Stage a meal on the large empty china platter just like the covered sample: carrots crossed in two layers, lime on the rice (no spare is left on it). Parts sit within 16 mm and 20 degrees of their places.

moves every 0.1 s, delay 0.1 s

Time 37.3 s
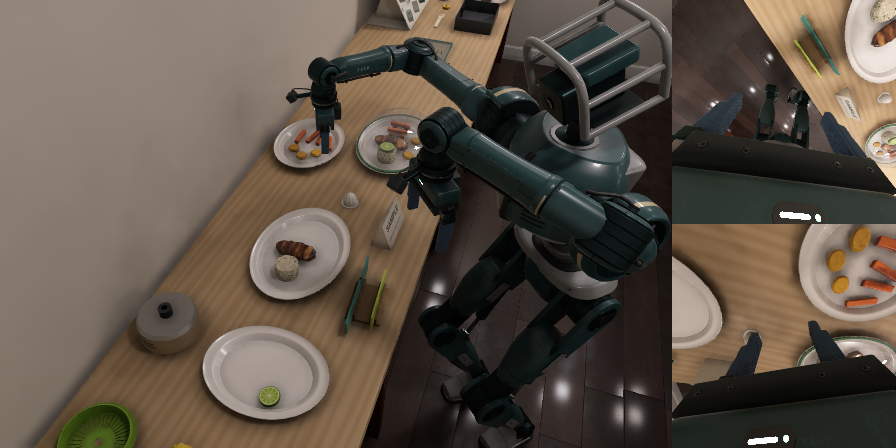C544 R493726570500600500492500600066e556681610 L543683441499600499466500594110e600642395

R500500499 B493492500
B497496500
hold
hold
hold
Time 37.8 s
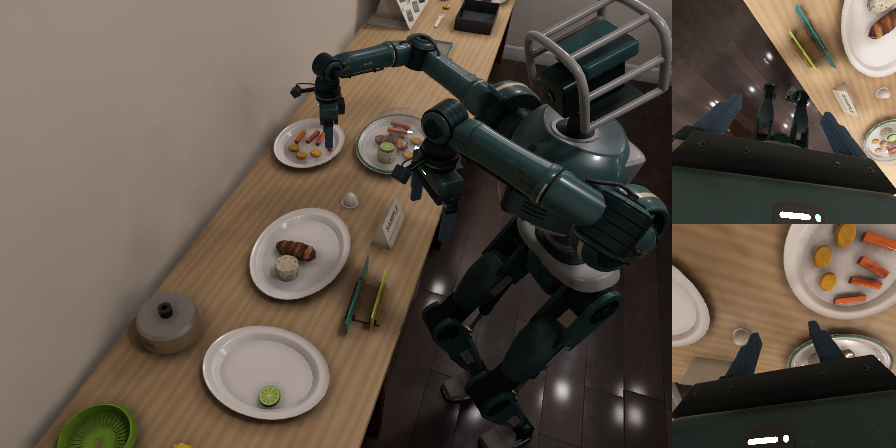C544 R494726573500600500492500600066e557681613 L544683445499600500466500594110e601642398

hold
hold
R498503511500502500508
R497506522500504500500
R495510534500508500500
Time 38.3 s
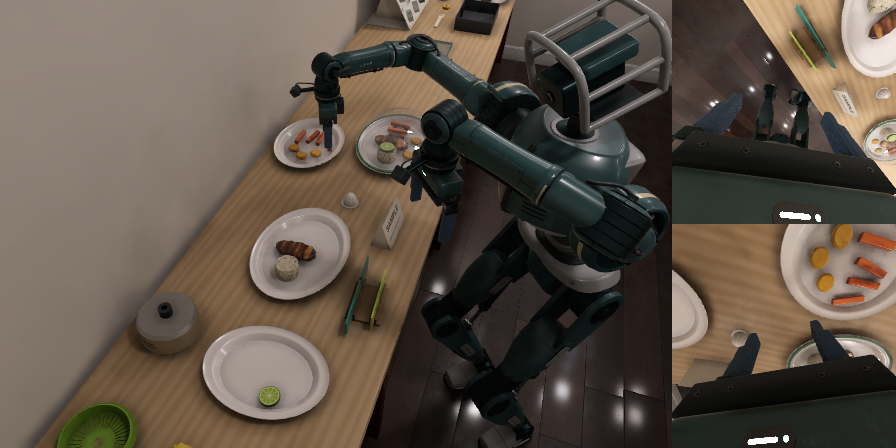C544 R493727577500600500494500600074e558682614 L544683445499600500466500594110e601642398

R494513541500511500500
R493515544500512500500
R493516546500513500500
R493517546501513500500
R493518544501513500500
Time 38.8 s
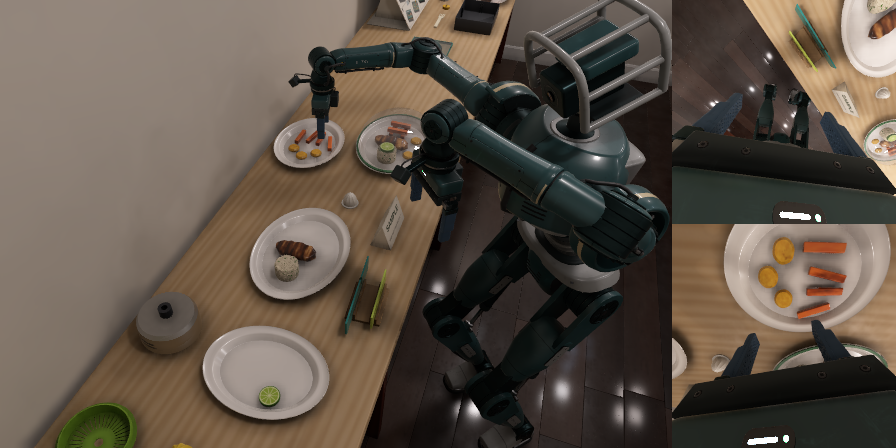C544 R489735601500600500517500599074e562686617 L544683445499600500466500594110e601642398

R494520540501512500500
R495521536500510501500
R496521525500506501500
R498518514500503500500
R499510505
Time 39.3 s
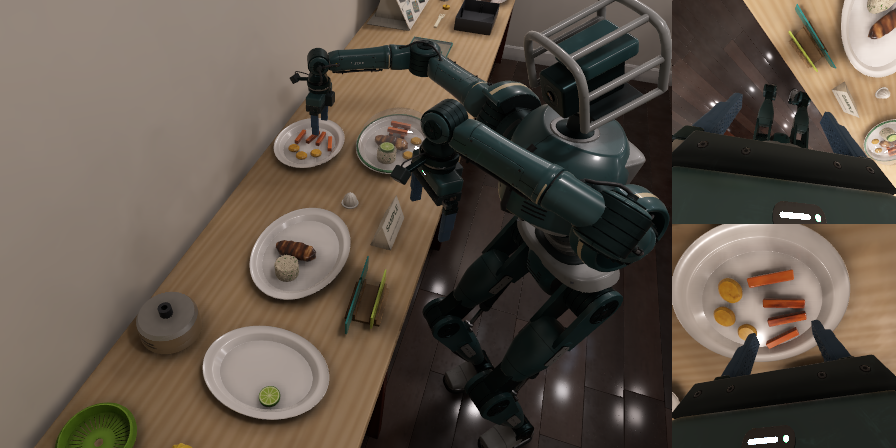C544 R487746616500600499531500595074e562688616 L544683445499600500466500594110e601642398

R500503501
hold
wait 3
R500500499
hold
hold
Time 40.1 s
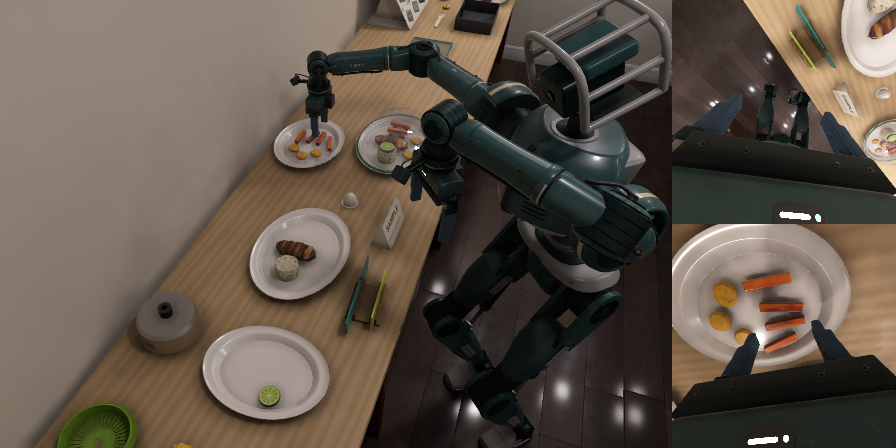C544 R487747616500600500531500595074e562688616 L544683445499600500466500594110e601642398

hold
R500510501501501500500
R500519501501502500500
R501521501500502500500
R501517500
R500512500
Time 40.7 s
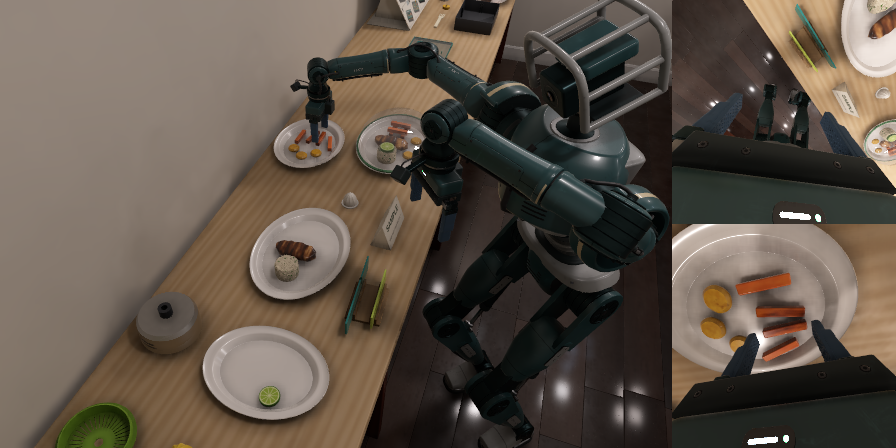C544 R487754617500600500534500594074e561690616 L544683445499600500466500594110e601642398

R500508500
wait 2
R500500500
hold
R500500500500500500489
hold
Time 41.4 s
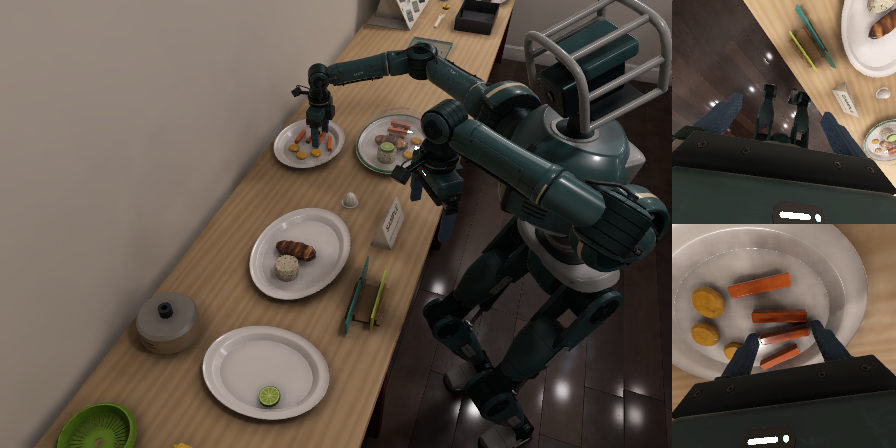C544 R487756617500600500534500594074e561690616 L544683445499600500466500594110e601642398

hold
hold
R500498500
R500487499
R499474494
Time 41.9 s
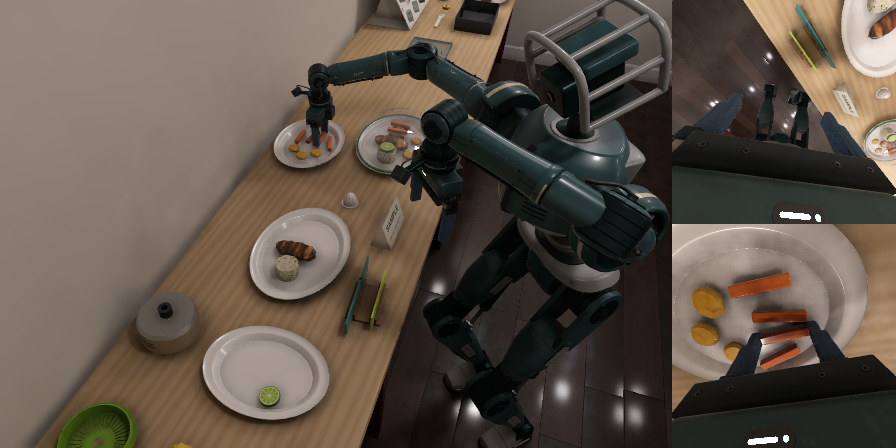C544 R487756617500600500534500594065e561690616 L544683445499600500466500594110e601642398

R499469479e502492500
R499472462e500491498
R499481450e495492496
R499489446500500500500
R499495444
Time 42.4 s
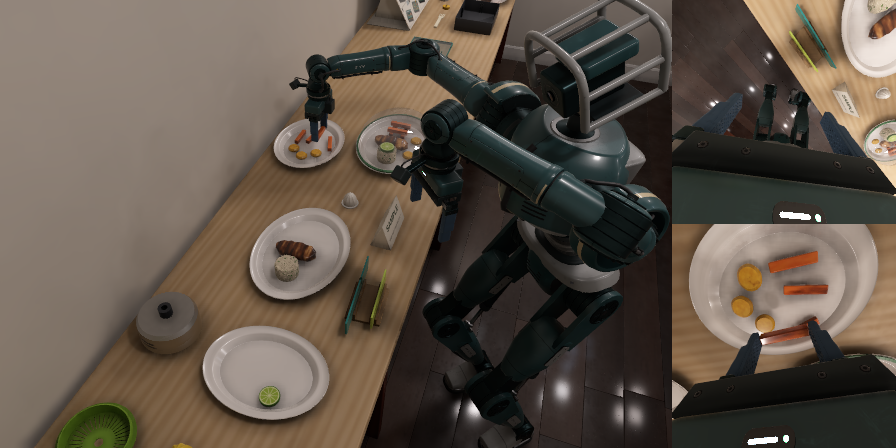C544 R487743600500600501533500594065e560686615 L544683445499600500466500594110e601642398

R500499444
R499500444
R499500443
R499500443e480489481
R500501444e478490478
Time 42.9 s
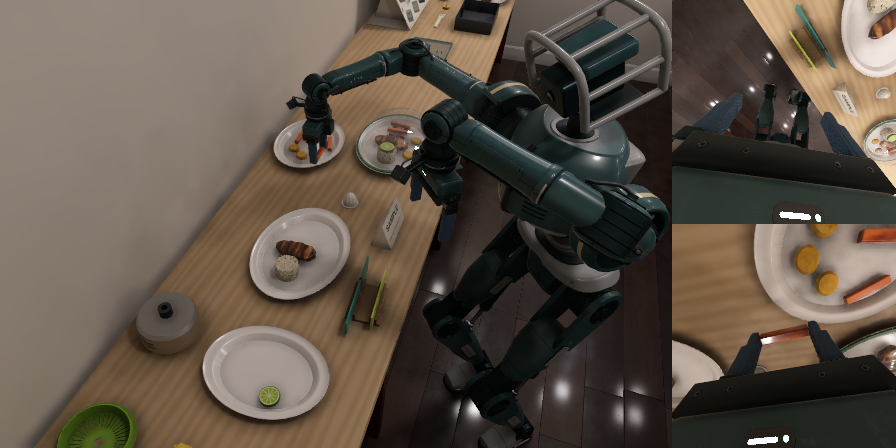C544 R487742570500600501533499594065e550682607 L544683445499600500466500594110e601642398

R499500444499501500500e477491475
R499501444e476493472
R499500444e477492469
R499500443
R499500444
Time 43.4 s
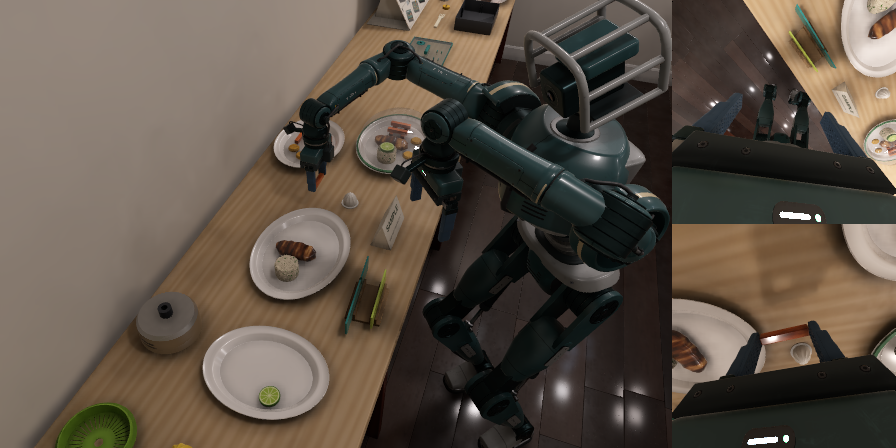C544 R487742540500600500534500594065e537678591 L544683445499600500466500594110e601642398

R500501444
R499506447
R499510451
R500516465
R500518481
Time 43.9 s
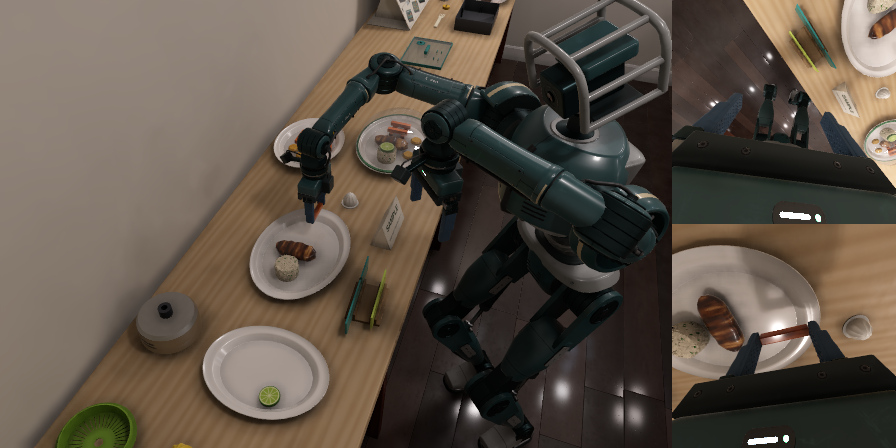C544 R486745512500600500534500594065e529679571 L544683445499600500466500594110e601642398

R500513494
R500505499
hold
hold
hold
R494500500500496500500
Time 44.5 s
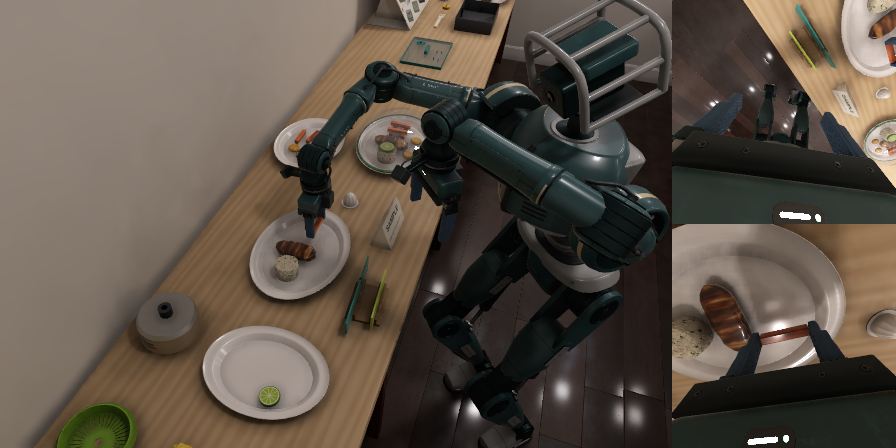C544 R486749509500600500534500594065e528680570 L544683445499600500466500594110e601642398

R490500499500493500500
R492500499500494500500
R497501500
R500506500
R501511500
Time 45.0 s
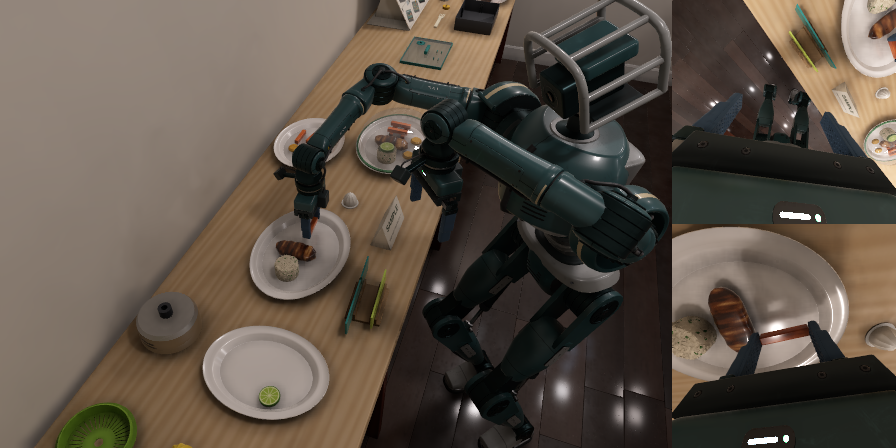C544 R483749509500600500527500596065e527681568 L544683445499600500466500594110e601642398

R501514500
R500514500e499501497
R500511500e500501499
R500507500
hold
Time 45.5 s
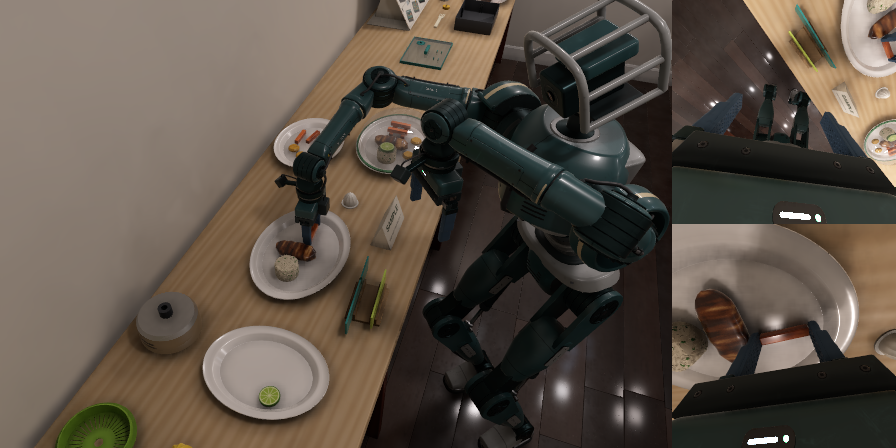C544 R484756509500600500527500596065e527683567 L544683445499600500466500594110e601642398

hold
R500501500500500500507
hold
hold
hold
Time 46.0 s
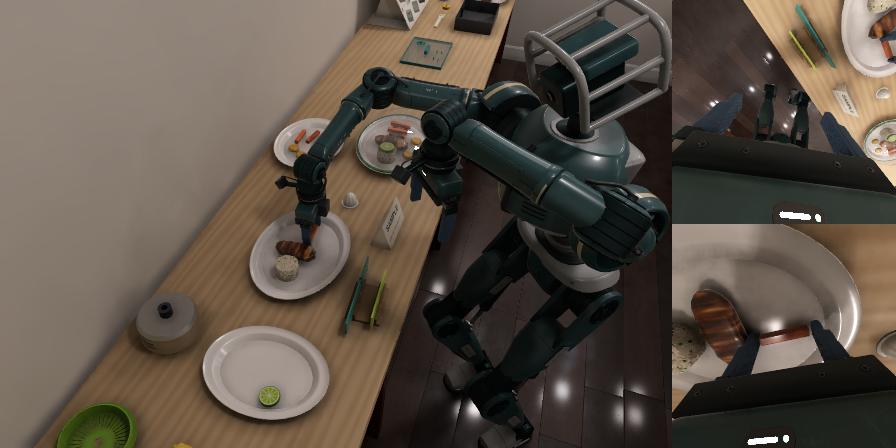C544 R484756509500600500527500596072e527683567 L544683445499600500466500594110e601642398

R500498500
R499487501
R499474503
R500464511500496500500
R500460522500491500500
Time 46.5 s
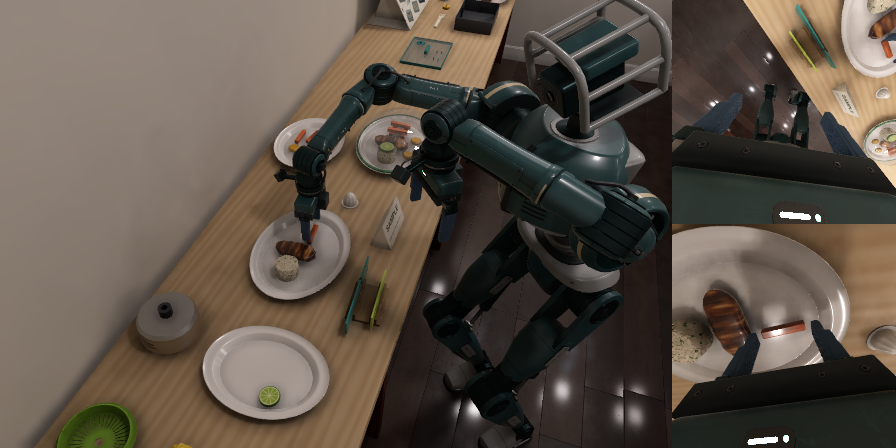C544 R484747511500600500525500597072e528679570 L544683445499600500466500594110e601642398

R499465536500487500500
R499473545500484500500
R499482550500482500500
R499487551500482499500
R499491553501482499500
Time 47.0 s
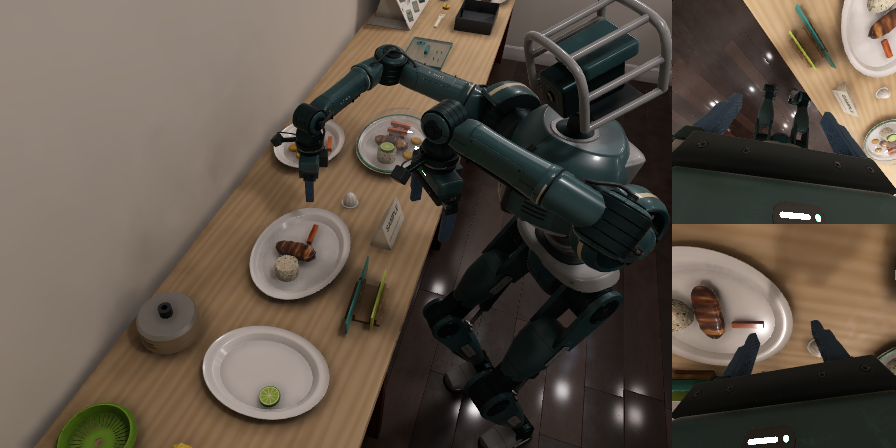C544 R483734534500600499497501600072e536676588 L544683445499600500466500594110e601642398

R499494554501481500500e519503530
R499497554500481500500e520502528
R500498554500482500500
R499499554500482500500
R499500554501482500500
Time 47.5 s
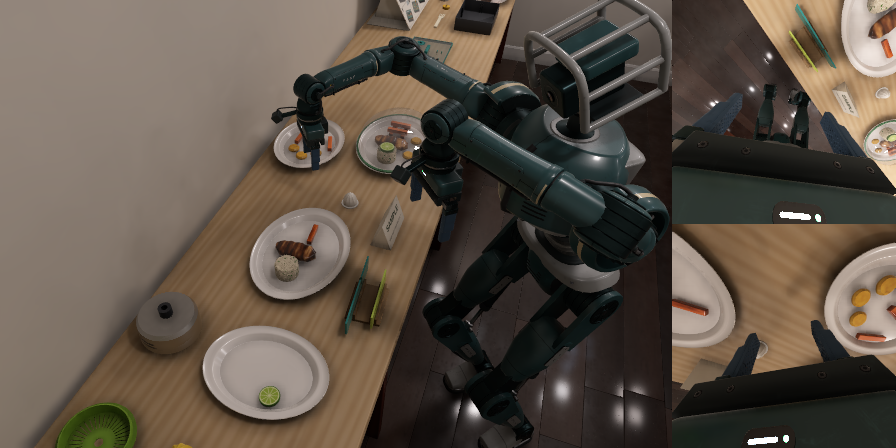C544 R482732563499600499463500593072e546679603 L544683445499600500466500594110e601642398

R499500554501482499500
R499499554500481500500
R499500553500481500500
R499500554501482500500
R499500554501482500500
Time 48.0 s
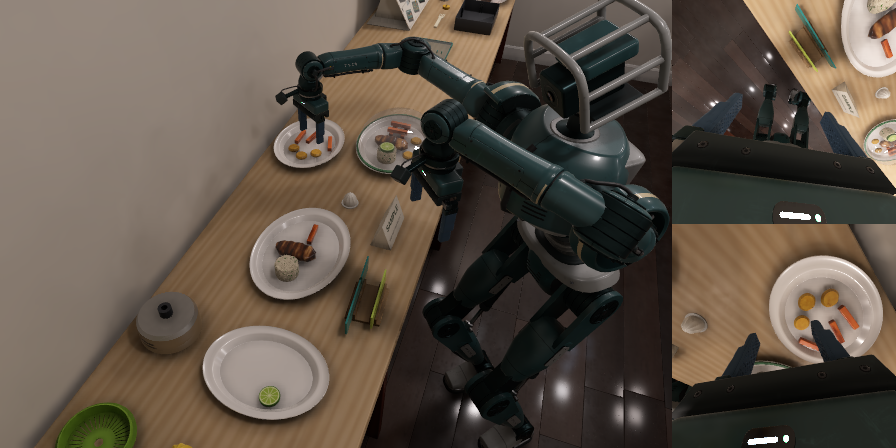C544 R482732592500600500435500576072e554683611 L544683445499600500466500594110e601642398

R500500554500482500500
R500501552500483500500
R499503548501486499500
R499509535501491499500
R499512521501496500500
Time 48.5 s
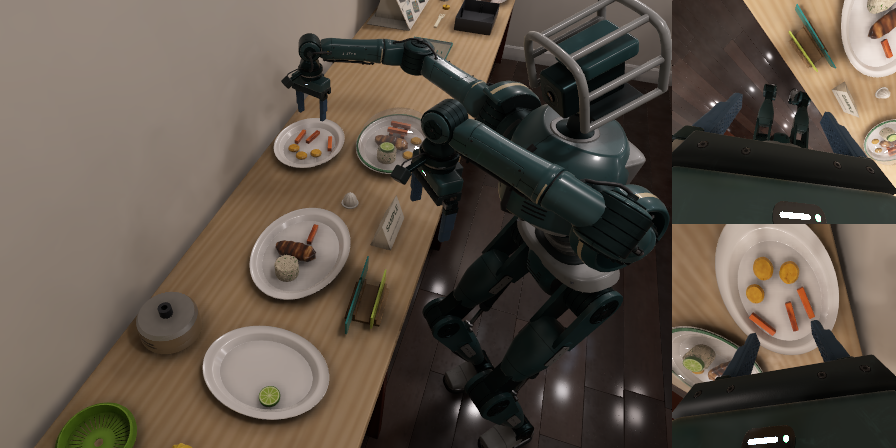C544 R481734617500600499417501556072e556685612 L544683445499600500466500594110e601642398

R500509509
R500503503
hold
hold
R500506499500499500460e500498500
R500512499500499500460
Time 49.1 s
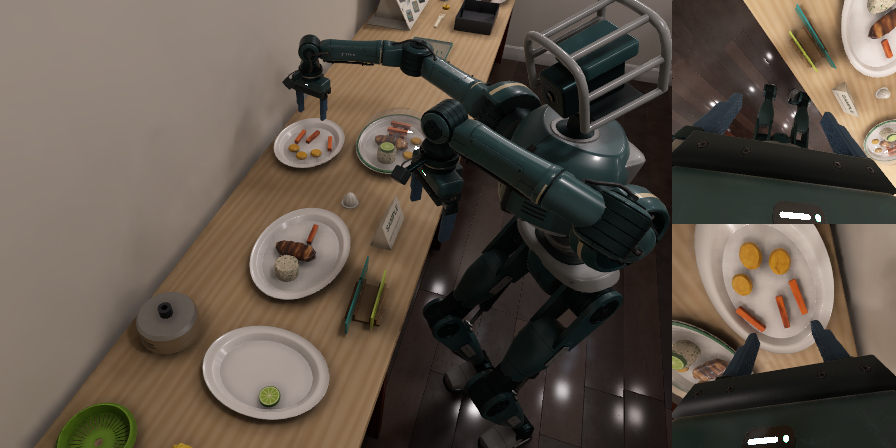C544 R481736619500600500417500556072e556685612 L544683445499600500466500594110e601642398

R500515499500499500460
R500515499500499500462
R500515499
R499515500500499500500
R500515500500499500500
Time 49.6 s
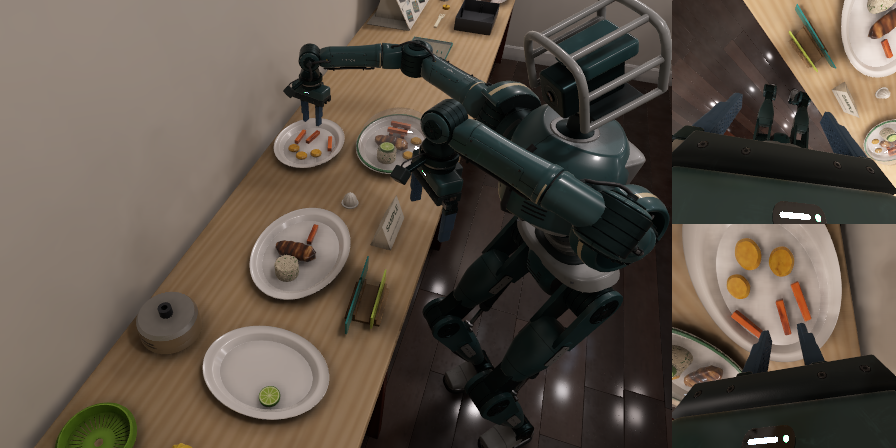C544 R481744619500600500416500554027e556687612 L544683445499600500466500594110e601642398

R500515499500499500500
R500515499
R500515500
R500515501
R500516500
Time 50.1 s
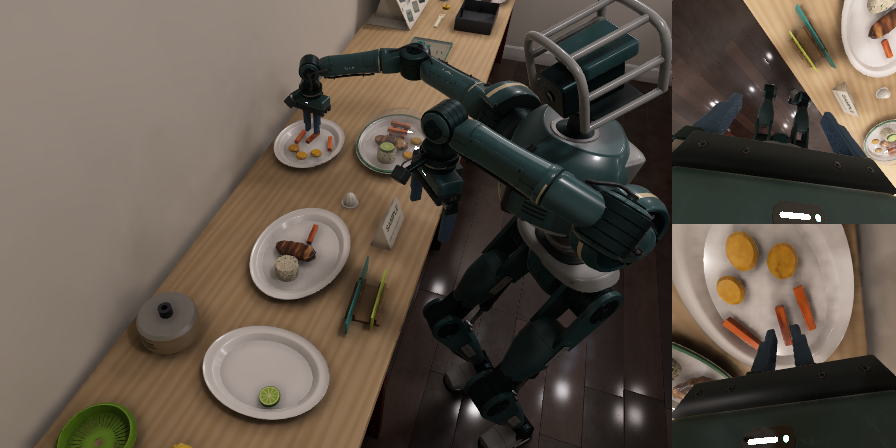C544 R481752619500600500415500553021e555689612 L544683445499600500466500594110e601642398

R500513500
R500508500
R500503500
hold
hold
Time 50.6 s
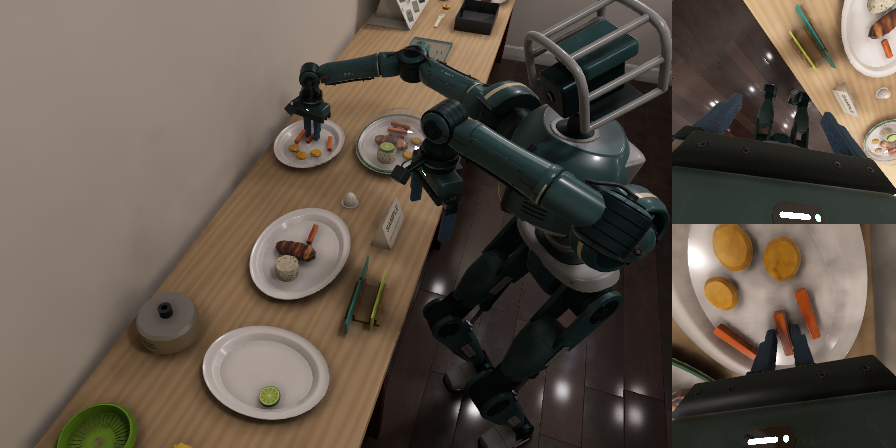C544 R481757619500600500415500553021e554690612 L544683445499600500466500594110e601642398

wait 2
R500491500500498500500
R500482500500495500500
R499481499500490500500
R499486499500485500500
R498489499499483500500
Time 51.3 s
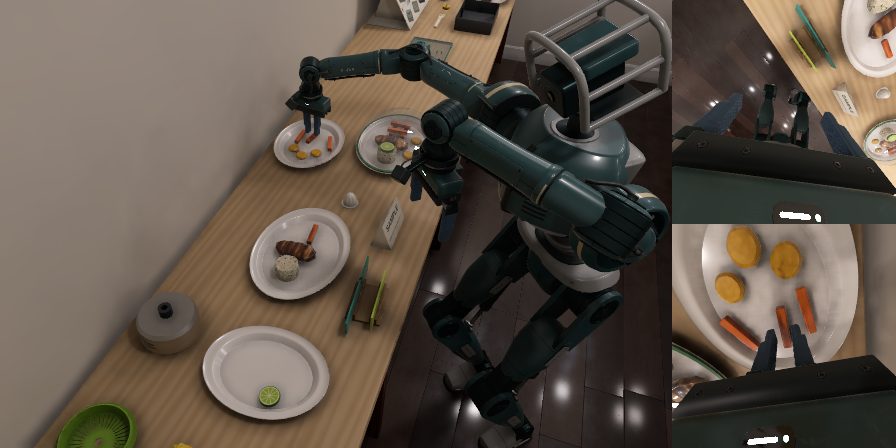C544 R481750619500600500410500544021e555688612 L544683445499600500466500594110e601642398

R498490499499484500500
R495493497500487500500
R493497495500491500500
R495499496500495500500
R498500499
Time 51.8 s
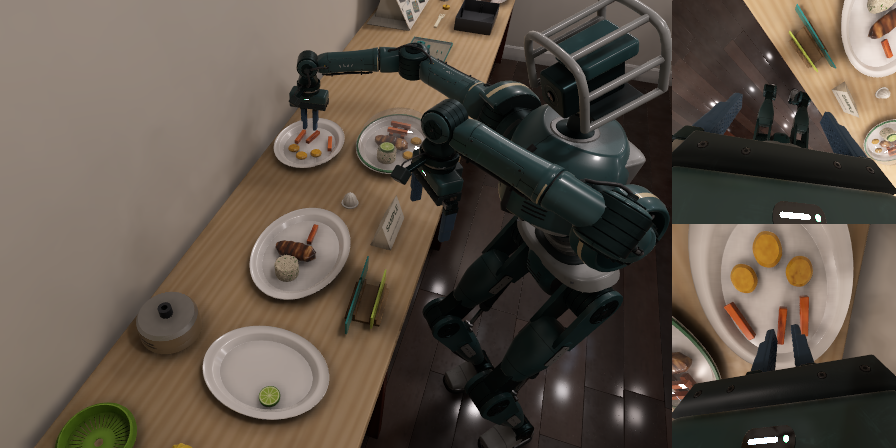C544 R478747617500600500402500522021e553688611 L544683445499600500466500594110e601642398

hold
hold
R501503500500507500500
R501506499500514500500
R501508499500517500500
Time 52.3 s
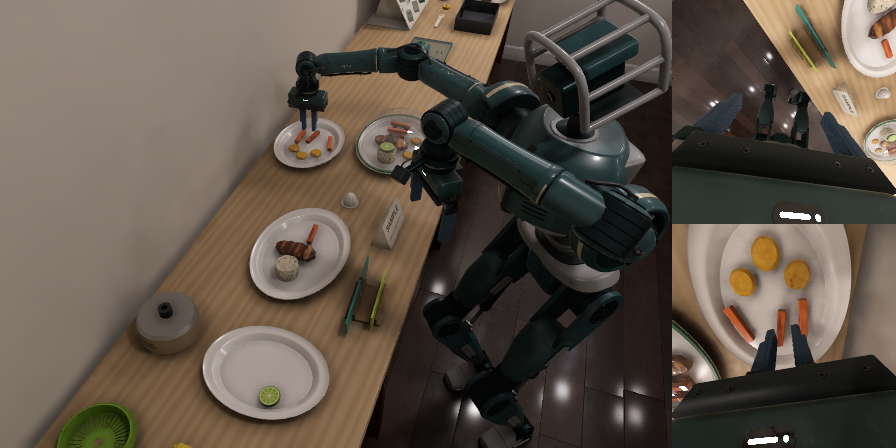C544 R478748617500600500405500530021e553688611 L544683445499600500466500594110e601642398

R501508499500517500500
R502508499500516500500e500498500
R502508499500515500500
R501511499500510500500
R501515500
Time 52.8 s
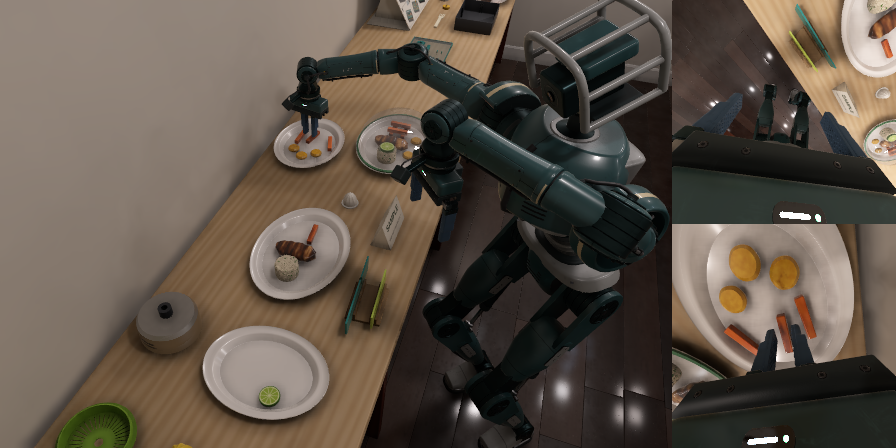C544 R479753616500600500416500555021e553688611 L544683445499600500466500594110e601642398

R500513500
R500508500
hold
hold
hold
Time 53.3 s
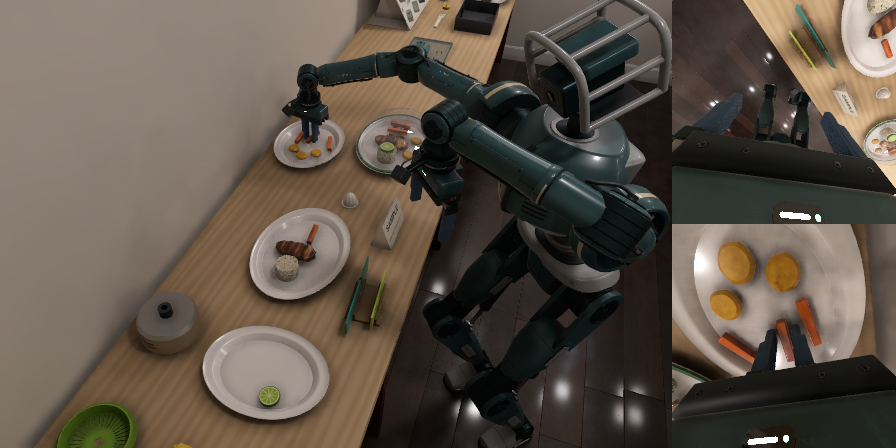C544 R479757616500600500416500555021e553689610 L544683445499600500466500594110e601642398

R500489500500498500500
R501479499500496500500
R504478498500491500500
R506482497500486500500
R509486496500483500500
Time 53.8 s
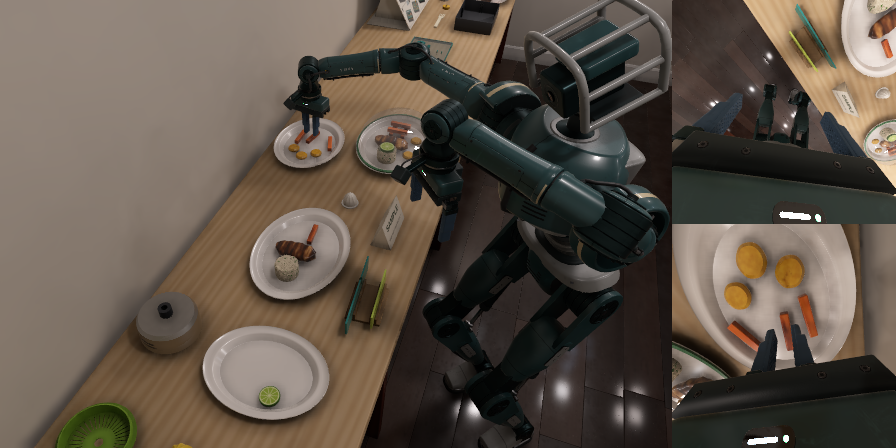C544 R481748616500600500410500544021e556687612 L544683445499600500466500594110e601642398

R512490495500482500500
R514494494500483499500
R516497493500483499500
R516499492500483500500
R516500493500483500500
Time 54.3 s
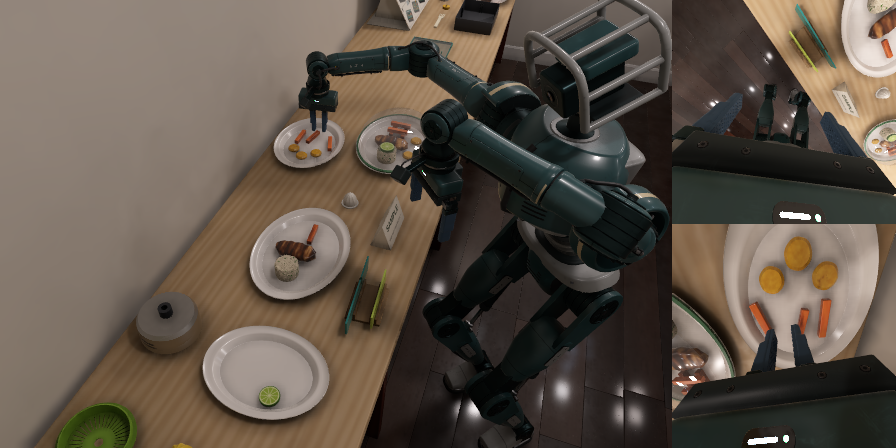C544 R488745612500600500401500513021e563689617 L544683445499600500466500594110e601642398

R515503493500487500500
R514505494500492500500
R508504496
hold
hold
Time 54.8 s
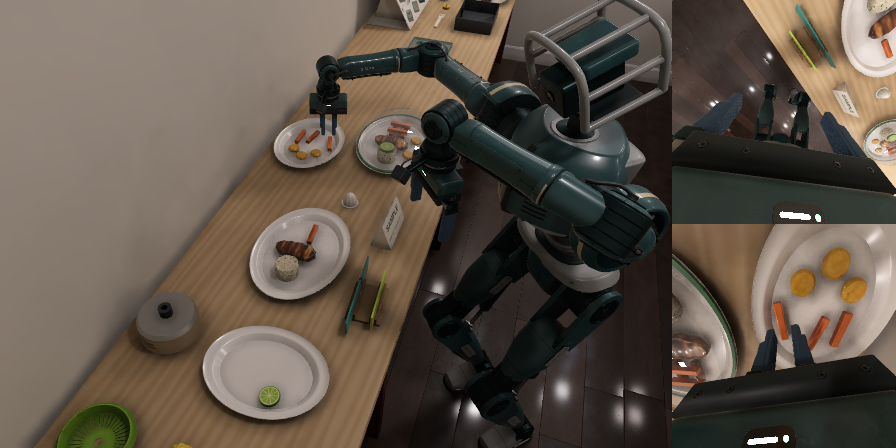C544 R494747610499600501400499500021e568691620 L544683445499600500466500594110e601642398

hold
hold
hold
R502505507499501499497
R504510512499503499500
R504512509
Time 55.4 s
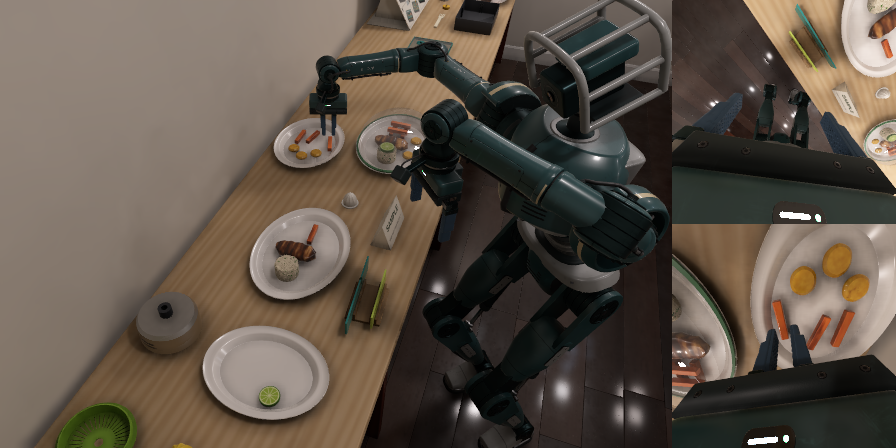C544 R494749612500600500400500502018e569691620 L544683445499600500466500594110e601642398

R502512503
R500513500
R500515500
R500513500
R500508500
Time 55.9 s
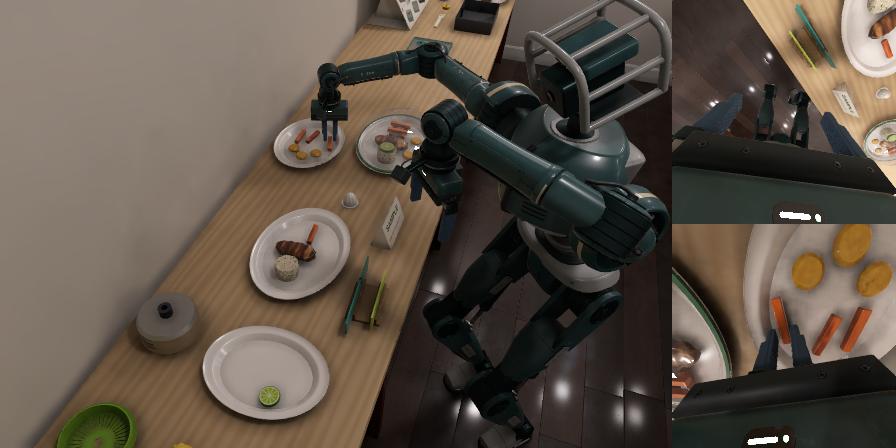C544 R495756613501600500400501503018e569692620 L544683445499600500466500594110e601642398

hold
R500501500
hold
hold
R500500500500500500492
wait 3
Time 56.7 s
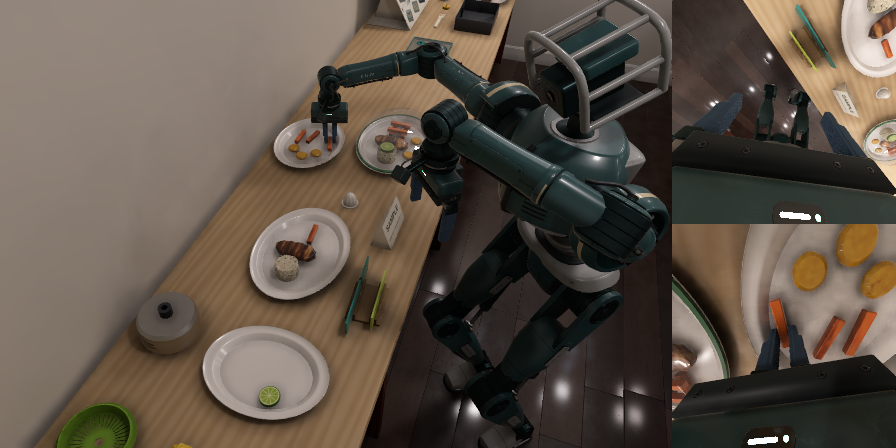C544 R495757613501600500400501502012e568692620 L544683445499600500466500594110e601642398

R500494498
R499482496
R497473487500501500500
R494471473500502500500
R491475460500503500500
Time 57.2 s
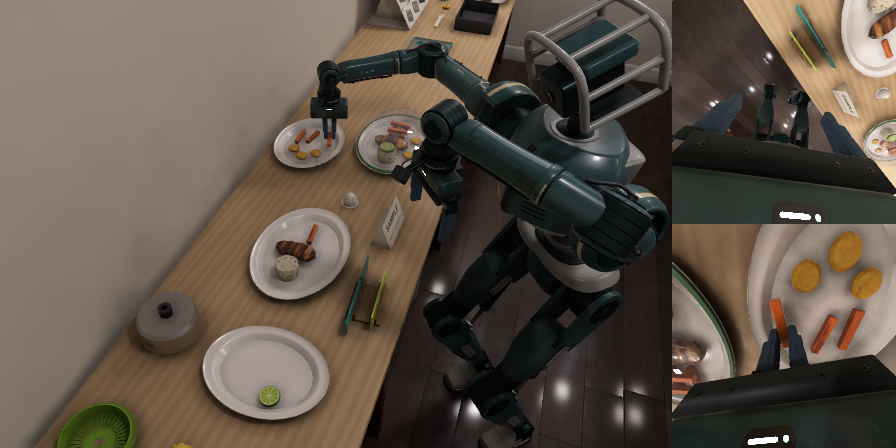C544 R494749609500600500400500503012e567690620 L544683445499600500466500594110e601642398

R490483453500504500500
R490491449500504500500e478488486
R490496448500504500500
R489497448500504500500
R490500447500504500500
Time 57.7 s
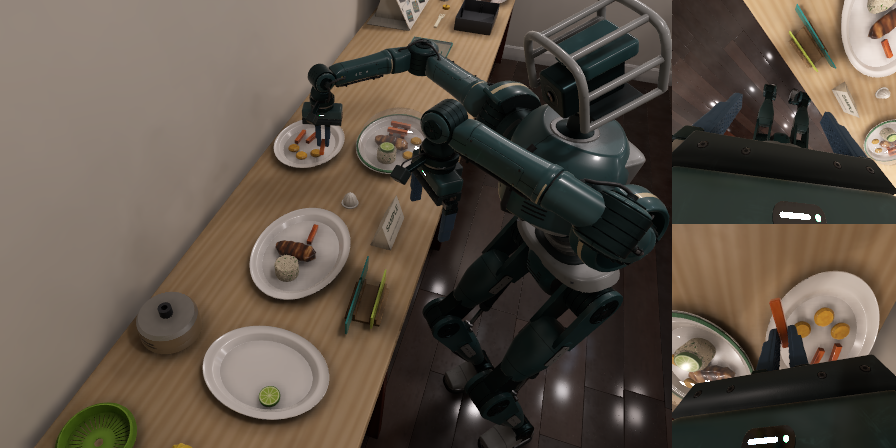C544 R489742584500600500401500510012e556685612 L544683445499600500466500594110e601642398

R489501447499504500500
R490501448499504500500
R489500448500505501500
R489500448500505501500
R489500447500504500500e474492466
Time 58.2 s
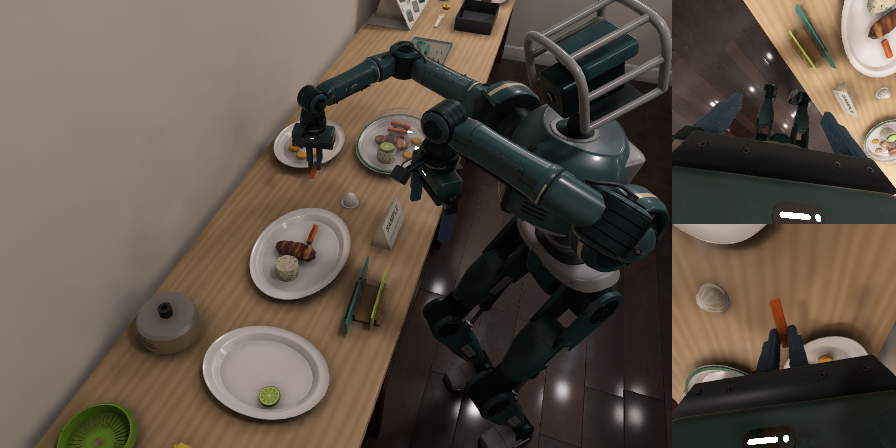C544 R484742556500600500402500519012e542682598 L544683445499600500466500594110e601642398

R489501449500504500500e476492464
R489501448500504500500e478494462
R490501448499504500500
R490504450499504501500
R490511453500503501500
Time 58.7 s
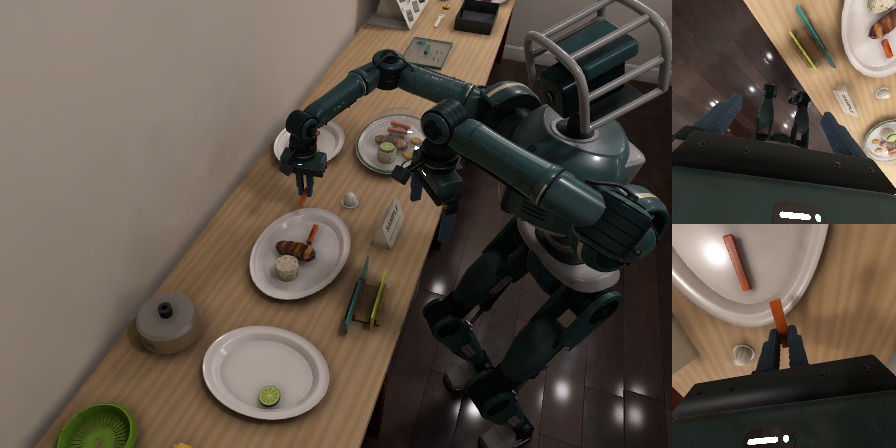C544 R478742528501600500403501526012e530680578 L544683445499600500466500594110e601642398

R492516463500502500500
R496520478
R499516491
R500508498
R499502500500500501500
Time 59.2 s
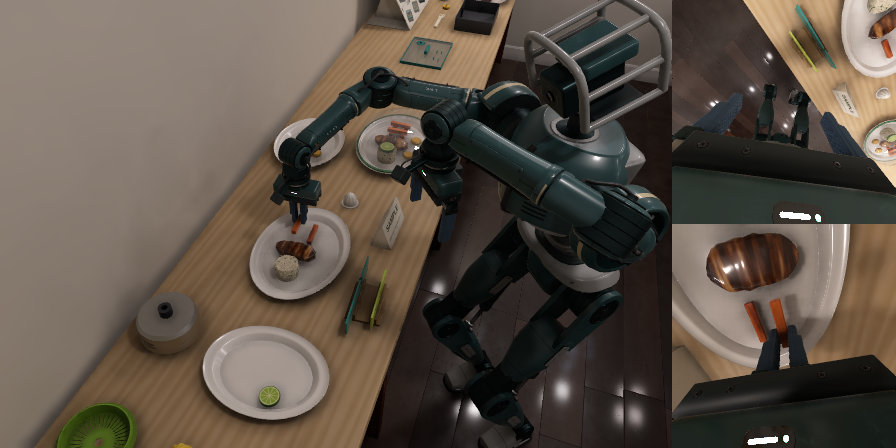C544 R476750514501600500404501529012e527684568 L544683445499600500466500594110e601642398

hold
hold
hold
R505502503500501500500
R508506505499503500500
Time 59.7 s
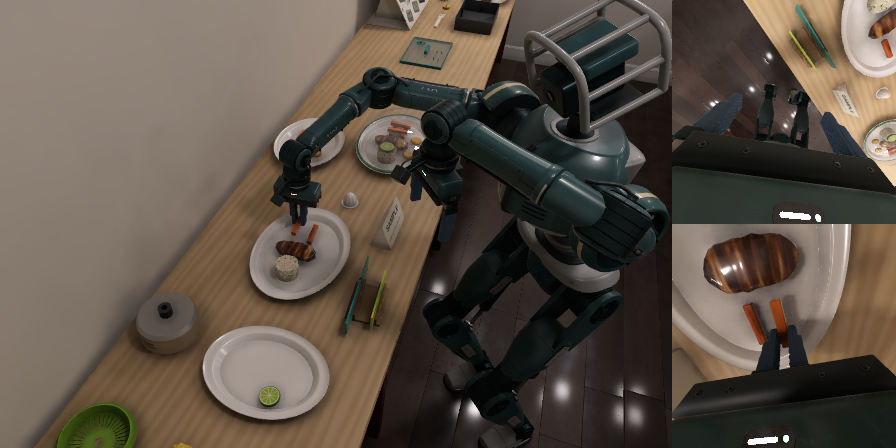C544 R476751515500600500404500529012e527684568 L544683445499600500466500594110e601642398

R506508504
R502508502
R501507500
R500507500
R500507500
